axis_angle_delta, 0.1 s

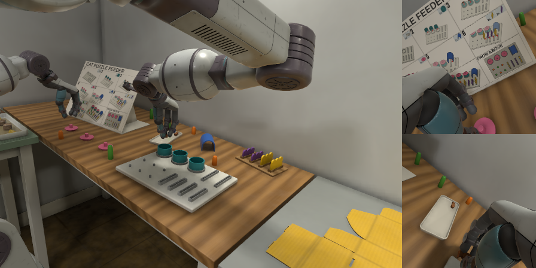R 595 15 93, 4 0 -100, 100 -2 4, 5, tips 21 44 153, 34 70 154, 9 70 154. L 534 494 81, 1 0 -100, -100 -8 -1, 22, tips 21 -37 153, 34 -79 155, 9 -80 155. Base. Camera -222 -571 473, 83 44 -35, 49 -87 8

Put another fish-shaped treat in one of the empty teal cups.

right position: -2.8 -2.0 -0.9; rotation: 0.00 0.13 0.99 5.8; gripper: 0.0; thumb: 0.1 0.9 -0.2; index: -0.1 -0.5 -0.2; middle: 0.0 -0.3 -0.1
left position: 0.0 0.0 0.0; rotation: 0.70 0.71 0.09 0.1; gripper: 2.2; thumb: 0.0 0.0 0.0; index: 0.0 0.0 0.0; middle: 0.0 0.0 0.0
base: 0.0 0.0 0.0
